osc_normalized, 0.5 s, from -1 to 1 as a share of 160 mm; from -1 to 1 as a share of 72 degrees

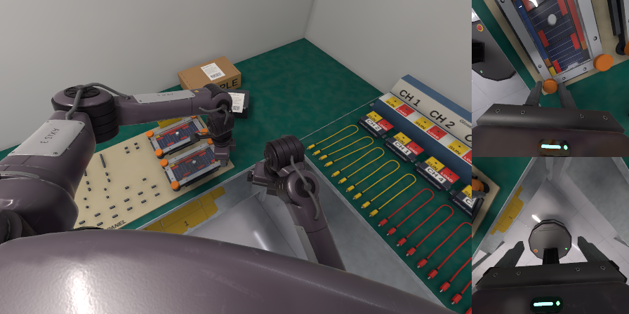R 375 -33 142, 0 0 -100, 0 -100 0, 110. L 509 148 44, 0 0 -100, 98 20 0, 34. Camera 123 16 720, 51 11 -85, 21 -98 0

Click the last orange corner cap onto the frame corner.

[-0.003, 0.000, 0.001, 0.000, 0.000, 0.000, -1.00, -0.007, 0.004, 0.080, -0.001, 0.002, -0.001, 0.39]
